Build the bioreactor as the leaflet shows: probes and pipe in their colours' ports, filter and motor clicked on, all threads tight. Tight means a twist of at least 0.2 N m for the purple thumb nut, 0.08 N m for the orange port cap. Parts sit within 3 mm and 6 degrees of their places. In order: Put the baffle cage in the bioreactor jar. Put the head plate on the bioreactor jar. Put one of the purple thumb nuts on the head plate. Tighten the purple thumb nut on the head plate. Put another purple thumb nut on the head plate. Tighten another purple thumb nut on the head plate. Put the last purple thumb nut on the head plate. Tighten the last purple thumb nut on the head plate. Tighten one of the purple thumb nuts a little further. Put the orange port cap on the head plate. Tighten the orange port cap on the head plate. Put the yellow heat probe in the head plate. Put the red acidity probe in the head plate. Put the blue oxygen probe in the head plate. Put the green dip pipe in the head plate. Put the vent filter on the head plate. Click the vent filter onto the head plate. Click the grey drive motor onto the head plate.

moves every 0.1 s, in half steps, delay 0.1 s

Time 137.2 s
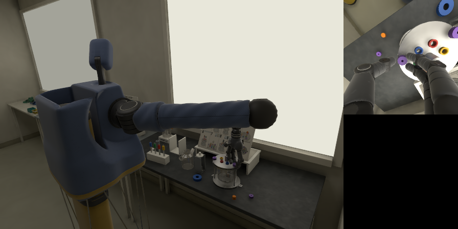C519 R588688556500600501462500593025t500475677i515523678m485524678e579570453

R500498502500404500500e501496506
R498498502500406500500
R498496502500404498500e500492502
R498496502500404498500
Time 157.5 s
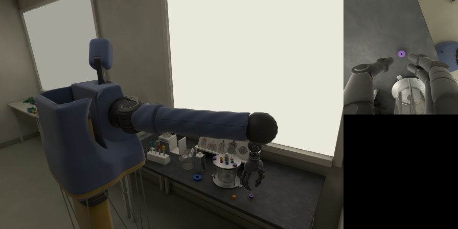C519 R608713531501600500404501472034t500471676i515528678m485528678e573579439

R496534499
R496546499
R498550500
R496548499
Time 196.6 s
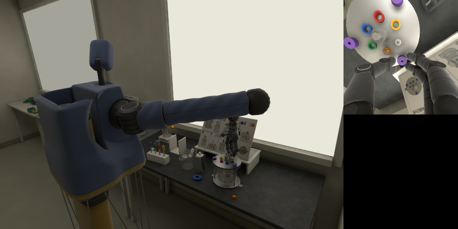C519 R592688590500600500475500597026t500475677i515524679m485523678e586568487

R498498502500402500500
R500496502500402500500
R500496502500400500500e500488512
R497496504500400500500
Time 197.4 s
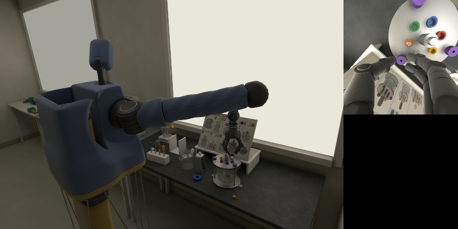C519 R592688591500600500401500485026t500475677i515524679m485523678e585561490

R496498501500402498500e498484512
R496498501500402498500
R495494503500400500500e497478510
R494496501500402500500
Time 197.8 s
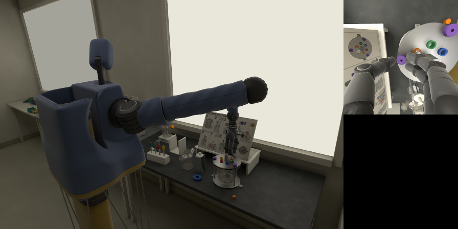C519 R592688591501600500437501422026t500475677i515524679m485523678e585557492

R494496499500402500500
R494498499500404500500e497482510
R496498499500404500500
R496494501500402500500
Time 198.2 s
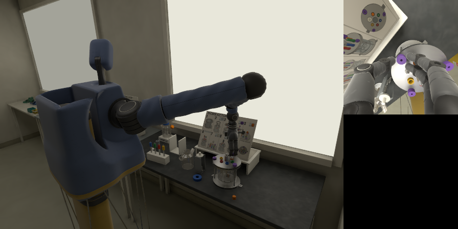C519 R592688591501600500505500400026t500475677i515524679m485523678e584552494

R494496499500400500500e496482514
R496500497500402500500
R496502499500402500500
R494504497500402500500e495484517
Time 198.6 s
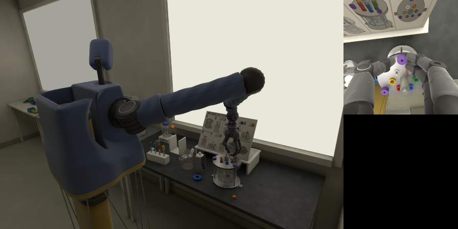C519 R591689591500600500577500437026t500475677i515524679m485523678e582546497

R496504497500402500500
R496502497500414500500
R496500499500450500500
R498498500
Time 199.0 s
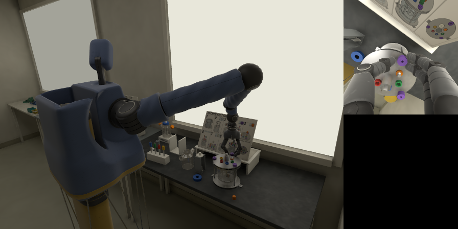C519 R591690590500600500599500489026t500475677i515524679m485523678e581543500

hold
hold
Rt500505500i500494500m500495500
R496496501
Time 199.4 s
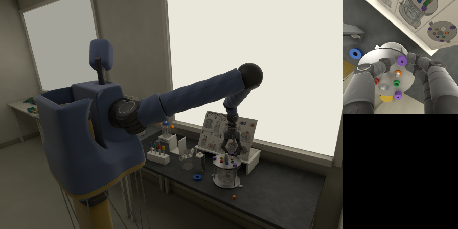C519 R591690590500600501599500490024t500476677i515523679m485522678e581543500

Rt500505500i500494499m500495500
Rt500505500i500499499m500495500
Rt500502499i500496498m500498499
Rt500515494i500486495m500488495
Rt500524488i500477491m500480491
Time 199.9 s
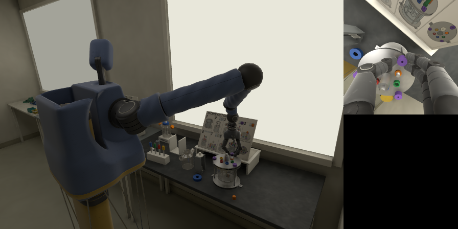C519 R591690591500600501599500490017t500480677i515521679m485519679e581543500

Rt500525488i500477491m500479491
R496496499500512500500t500523489i500480492m500481492e505516497
R496496501500546500500e511540479
R498496502500578500500t500523489i500479492m500481492
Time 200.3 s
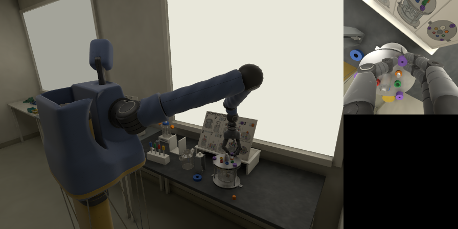C519 R591690591500600500597500476013t500483676i515518678m485517677e582546498

R498496502500596500500t500526486i500477490m500478490
R498496502500598500500t500530484i500474489m500476489
R498496502500598500500t500532482i500473487m500474488
R498496500500598500500e505526493
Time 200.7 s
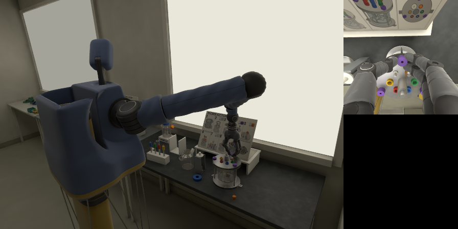C519 R591690591500600501564500423012t500483676i515518678m485517677e584551495

R498496500500598500500i500473488
R498496500500598500500
R498496498500598500500e505526495
R498496498500598500500
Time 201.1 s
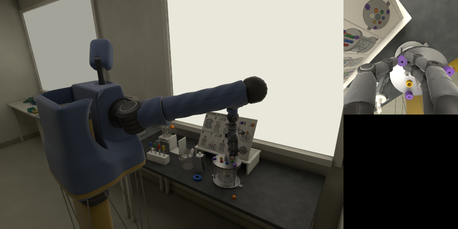C519 R592690592500600501496501400012t500483676i515518678m485516677e585557493

R496496497500598498500
R496494497500598498500e503524494
R497496495500596500500
R497496495500598500500e503522496
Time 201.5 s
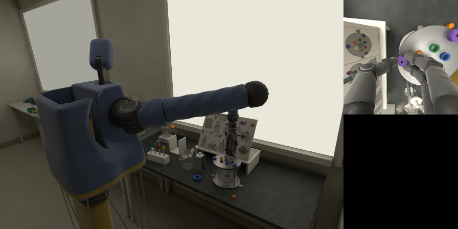C519 R593690591501600500424501435012t500482676i515517678m485516677e585562491

R497494495500596500500e501510494
R495494495500590500500e500504498
R495496495500588500500
R494496497500592500500e503518496
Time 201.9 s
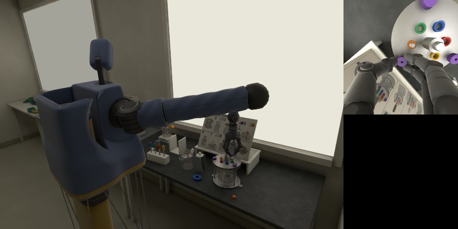C519 R593690591501600500401501489012t500482676i515517678m485516677e585563490

R493494495500598500500
R492494497500600500500e501516492
R492496497500598500500e501514494
R492494497500598500500
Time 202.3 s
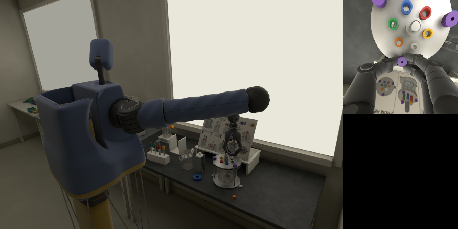C519 R593690590501600501418500558012t500482676i515517678m485516677e586566489

R492494497500598500500
R492494499500600500500e501520494
R490494499500598500500e501516496
R490494499500598500500e501518496
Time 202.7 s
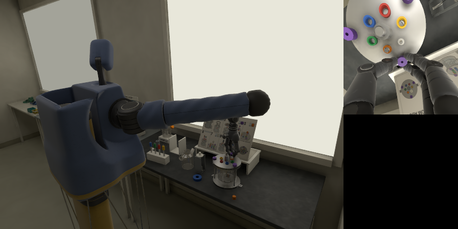C519 R592690590501600501477499597012t500482676i515517678m485517677e586570487

R492496501500588500500e502516502
R492494501500562500500
R494496501500542500500
R498496500500484500500
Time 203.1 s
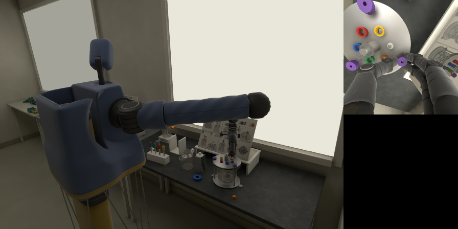C519 R592690590501600501531499595012t500483676i515517678m485517678e586572486

hold
hold
hold
hold
R494496501498534500500e500476514
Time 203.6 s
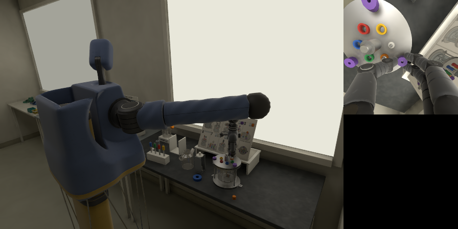C519 R592690590501600501522499598012t500483675i515517678m485516677e586573486

R492496501498562500500
R492496501500548500500t500529485i500477490m500476489e499492506
Rt500532482i500475489m500473487
hold
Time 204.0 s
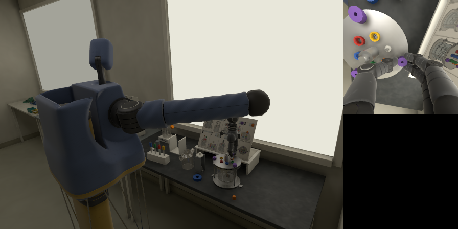C519 R592690590501600500548499588012t500483675i515517678m485518678e586569487

hold
Rt500524488i500481492m500479491
Rt500509497i500493498m500493498
Rt500499500i500501500m500501500
Rt500498500i500502500m500502500
Rt500497500i500503500m500503500
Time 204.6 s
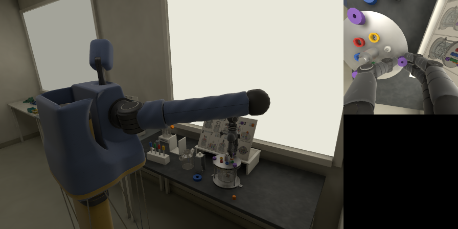C519 R591690590501600501549499587016t500481676i515518678m485520678e586569487

Rt500497500i500504500m500503500
Rt500491500i500509500m500507500
Rt500493500i500510499m500507499
R498496500i500506500m500504500
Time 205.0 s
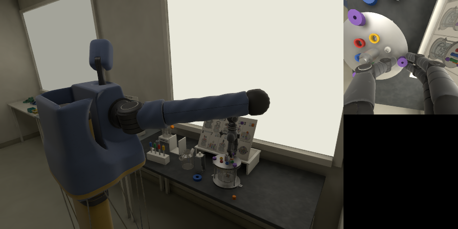C519 R591690590501600500550499587027t500475676i515524678m485525678e586569487

Rt500497501i500502500
R498494500t500497501
R496478499t500496501i500499500
R496462499500496500500e496468499
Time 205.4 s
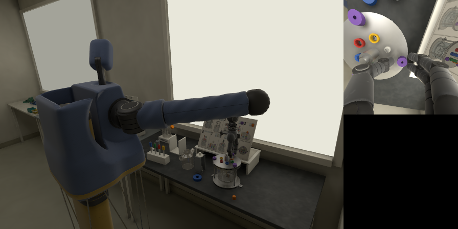C519 R591690590500600501550499587033t500473676i515528678m485528678e586569487

R490460499500472500500t500499500e493450503
R486462498498448500500e495462505
R480466497498432500500t500501500e496476497
R471472494500416502500e495476491
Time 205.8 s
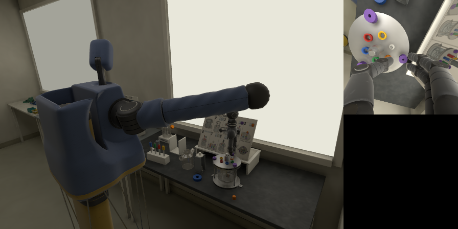C519 R590683589501600500531499595035t500470677i515528678m485528678e585561487

R461476490500402502500e495480493
R455478489500396500500e495480493
R455482491500396500500e495480495
R453486489500392502500e495480495
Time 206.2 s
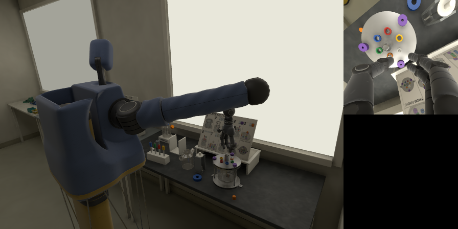C519 R583678587500600501464500593034t500471677i515528678m485528678e584556485

R453490489498394502500
R451494489498396500500
R451496489500398500500
R453498489500396500500
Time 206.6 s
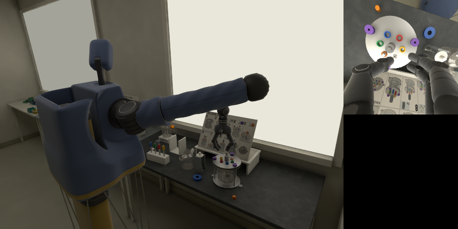C519 R573676585500600500408500539034t500471677i515528678m485528678e583552485

R451502489500394502500
R453510489500396502500
R459516492500402500500e502504502
R471518494500418500500e501502504
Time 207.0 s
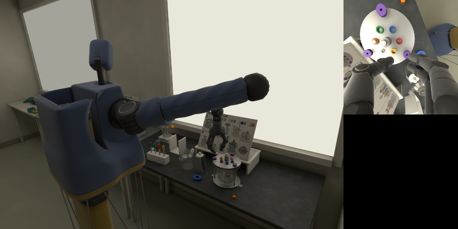C519 R564677582500600500407500463034t500471677i515528678m485528678e583552484

R482516497500438500500e502504502
R492510499500468500500
R498502500500490500500
R498498500
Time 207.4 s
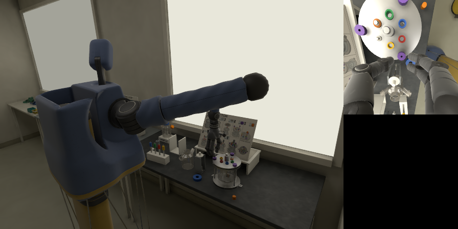C519 R560681581501600500433501425034t500471677i515528678m485528678e583551486

hold
hold
hold
R496510499t500503499i500498499m500497499
R496524499t500514496i500490498m500489497
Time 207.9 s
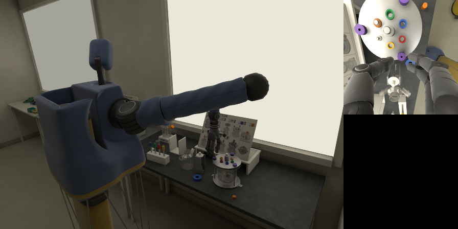C519 R560682581501600500434501425034t500471677i515528678m485528678e583552486

R498530500t500504499i500498500m500497499
R498528500t500514495i500489497m500489497
R496522499t500494502i500502501m500503501
R496514499
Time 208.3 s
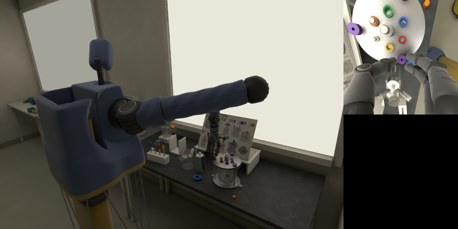C519 R560688581500600500434500425020t500480674i515522677m485521676e584555487

Rt500491504i500505502m500506502
R496502499
hold
hold
